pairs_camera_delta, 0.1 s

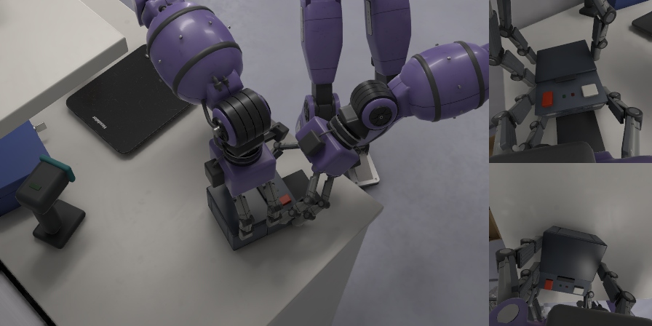R -3 67 1100, 1 54 84, -46 -75 48, 109. L 56 59 1144, -68 64 36, -46 -75 48, 110. Camera 1033, 0 -54 -84

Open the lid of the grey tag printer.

R: position x=+0 y=-1 z=-2 rotation rx=+0.2 ry=-0.1 rz=+0.0 grip=-13 | L: position x=+0 y=+1 z=+2 rotation rx=-0.1 ry=+0.0 rz=-0.2 grip=-13
